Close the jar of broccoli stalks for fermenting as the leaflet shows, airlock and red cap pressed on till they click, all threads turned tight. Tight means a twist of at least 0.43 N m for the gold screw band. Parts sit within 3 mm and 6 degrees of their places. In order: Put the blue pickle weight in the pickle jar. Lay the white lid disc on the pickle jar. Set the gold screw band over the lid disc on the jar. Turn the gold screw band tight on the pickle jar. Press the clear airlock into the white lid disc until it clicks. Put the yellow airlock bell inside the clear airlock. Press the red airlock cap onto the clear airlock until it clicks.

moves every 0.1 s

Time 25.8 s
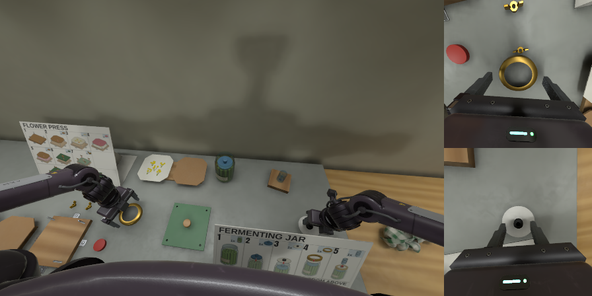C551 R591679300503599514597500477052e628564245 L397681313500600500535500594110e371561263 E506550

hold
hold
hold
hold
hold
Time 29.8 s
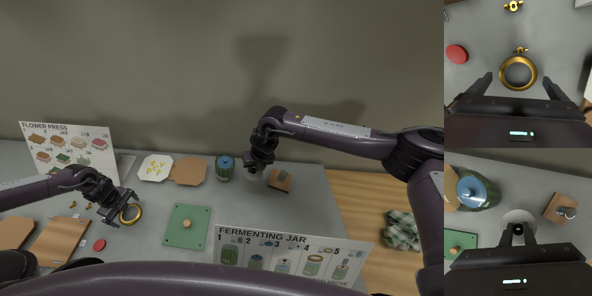C551 R529648348498599514599500516021e592561297 L398680312500600500535500594110e371561263 E506550

R459480528500494501500
R458482527501493501500
R458484526501493500500
R459489523500494500500
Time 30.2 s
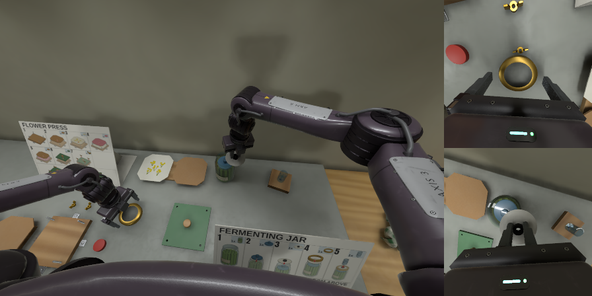C551 R510641360497599513597500526021e572557305 L398680312500600500535500594110e372561263 E506550

R463496519500495500500
R477506511501497500500
R492513504
R502513500
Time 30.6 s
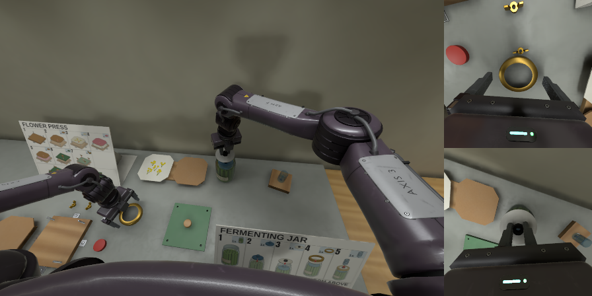C551 R502644364496599513596500529021e559557307 L398681312500600500535500594110e372561263 E506550

R503508498
R502503498
hold
hold
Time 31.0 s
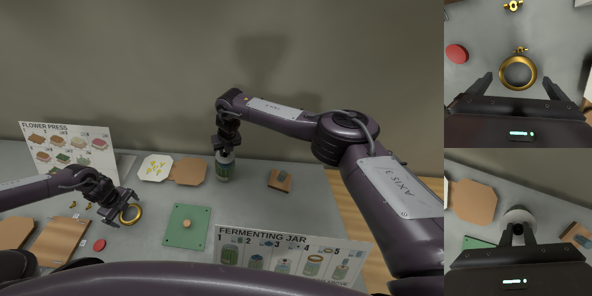C551 R502646365496599513596500529021e558559307 L398680312500600500535500594110e372561263 E506550

hold
hold
hold
hold
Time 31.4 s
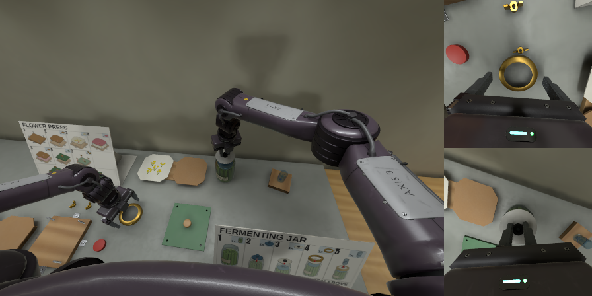C551 R502646365496599513596500529021e558559307 L398680312500600500535500594110e372561263 E506550

hold
R502499498
hold
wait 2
R502501498
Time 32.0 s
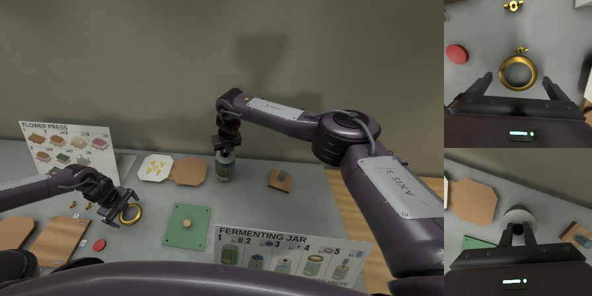C551 R502646364496599513596500529021e558559307 L398680312500600500535500594110e372561263 E506550

R502503497
R501506497
R501508498
R501507498
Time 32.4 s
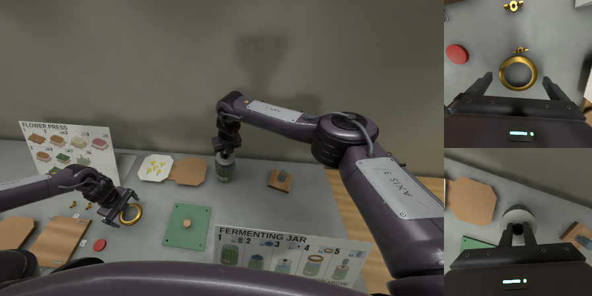C551 R502649364496599513596500529021e558560307 L398680312500600500535500594110e372561263 E506550

R501505498
hold
R502502499
hold
hold
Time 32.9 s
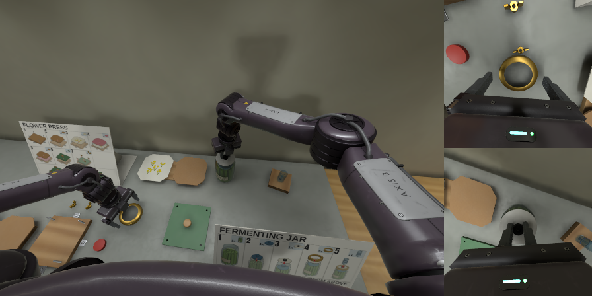C551 R502650364496599513596500529021e558561307 L398680312500600500535500594110e372561263 E506550

R502502499500500500519
hold
hold
hold
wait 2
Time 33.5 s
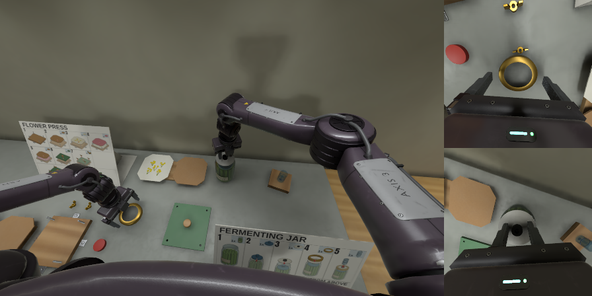C551 R503650364496599513596500529040e558561307 L398680312500600500535500594110e372561263 E506550

hold
hold
R501491497 L502506498
R502482496501499500500 L503513498
R505479498506495502500 L503515498
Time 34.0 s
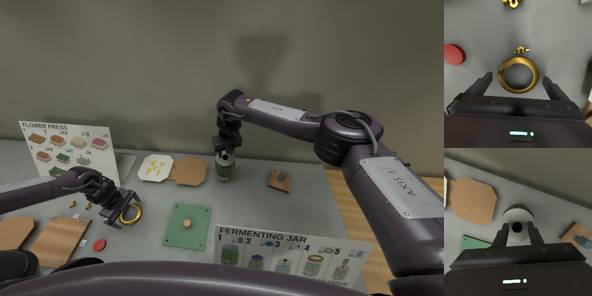C551 R503645364496599515595500531040e560559307 L399684312500600499535501594110e372562264 E506550

R508483501511491505540 L502513499501500500478e504507509
R511493503516487508540 L501508499e503503508
R512503503520484510540 L502503499
R513507501521483512540
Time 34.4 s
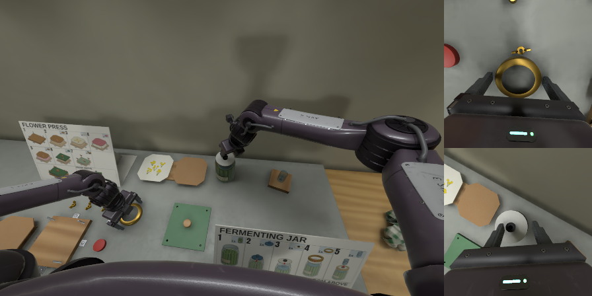C551 R507644365478590537587500550067e580559303 L399688312500600500535500594101e373564266 E506550

R513506498520482513540
R512503494519482514535
R512500491518482516500e544512467
R512499488517482518500e537512467
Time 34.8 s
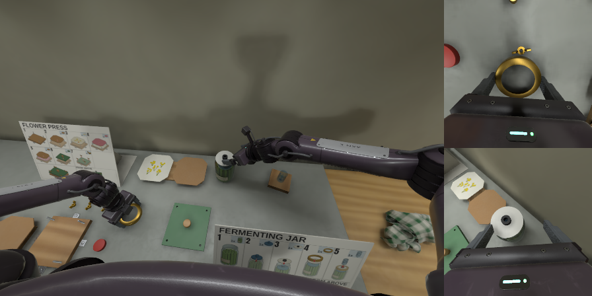C551 R512645363449570550570501571109e602564290 L398688312500600500535500594092e373564266 E506550

R512500487517482519500 L501499499500500500494
R512502487516483520500
R510505487514483520500
R505510490512483520500
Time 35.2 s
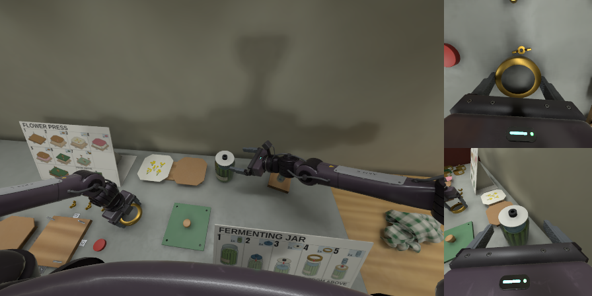C551 R516647358420540545549500587109e611572279 L398688312500600500535500594092e373564267 E506550

R499514495509485518500
R492514499505491511500
R488512502
R492506502 L500499499
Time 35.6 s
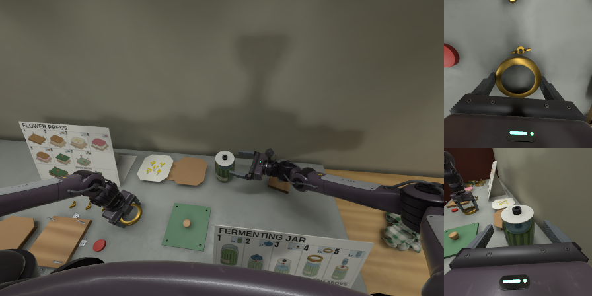C551 R512652358411526537539500592109e605582280 L398688312500600500535500594092e373564266 E506550

hold
hold
hold
hold
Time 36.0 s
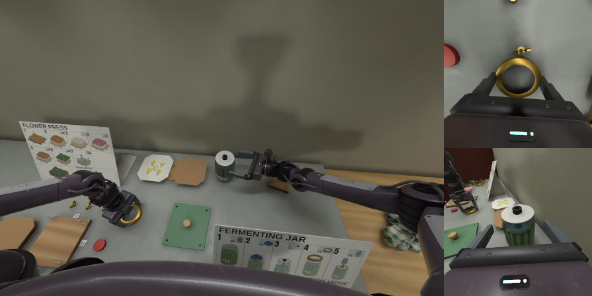C551 R512652358411526538539500592109e604583280 L398688312500600500535500594092e373564267 E506550

hold
R500500500
hold
hold
R501499499
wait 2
R495503500 L501491499500499500500
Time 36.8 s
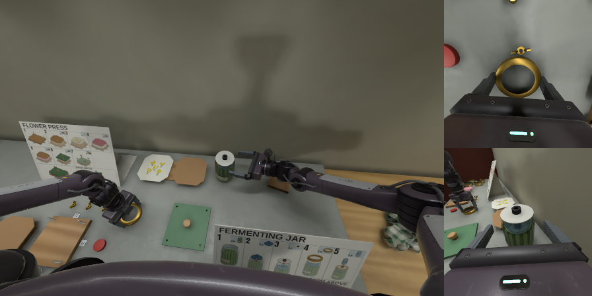C551 R512653359411526538539501592109e604583280 L398688312500600500535500594092e373564266 E506550

R490508502 L504482500500497500500
R485513504 L512480505500491500500
R483516505 L521482509500486500500
R482517506 L528483513500483500500
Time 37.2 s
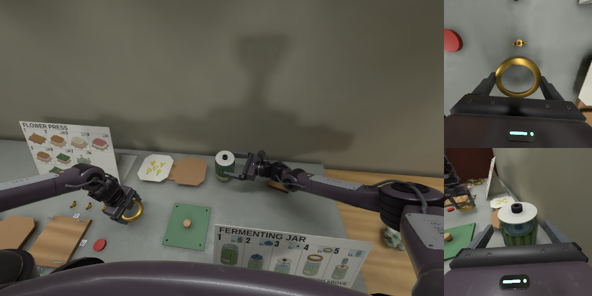C551 R506658361411526537539501592109e597588283 L403680315500600501523499597092e373562266 E506550

R483516507 L530485513499481500500
R486513505 L531485513500481500500
R490509503501500500480 L532485513500481500500
R495505501 L531485512500481500500
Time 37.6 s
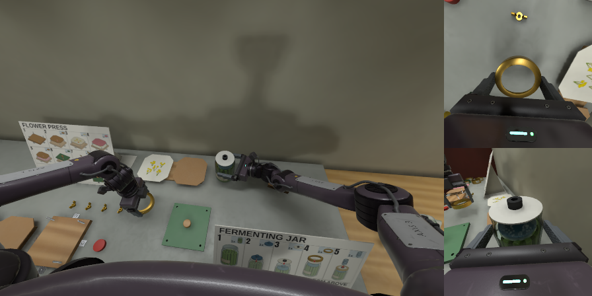C551 R499664363411526537539500592109e589593285 L416674320500600500494500600092e375565272 E506550

R499502500 L531485513500481500500
R500500499 L532485513500481500500
L532484513500481500500
L532484513500481500500
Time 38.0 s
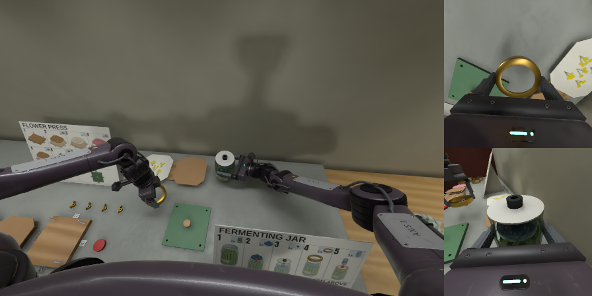C551 R499665364411526538539500592095e587594285 L430668327500600501466500594092e380568280 E506550

L532484513499481500500
L531485513499481500500
R501499498500500500490 L532484514500481501500e521498528
L532484513500481501500e523491530
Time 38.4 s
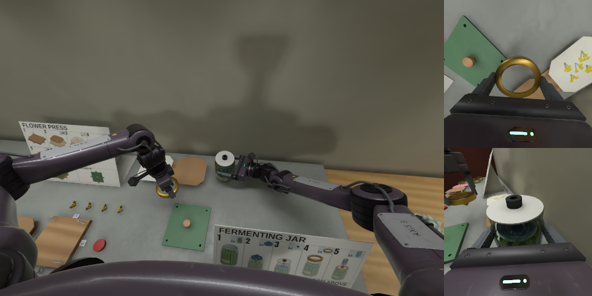C551 R499665364411526538539500592095e588594285 L443661333500600500440500580092e388570291 E506550

L532483513500481500500e523488528
L532483513500481500500e525487527
L533483514500481500500e529485528
L533484514500481500500e530484526
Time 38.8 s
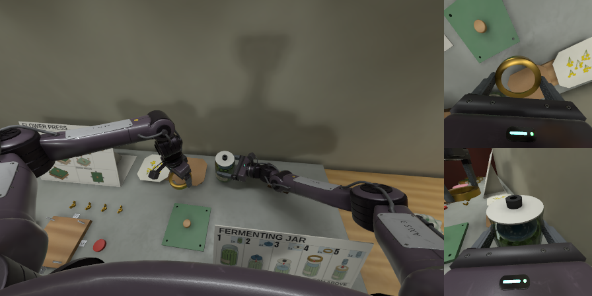C551 R499665364411526538539500592095e588594285 L457654340500600500420500560092e398564302 E506550

L533483514500481500500e530483523
L533483514500481500500e533481522
L533483514501482500500e533480519
L534484515501481500500e536481518
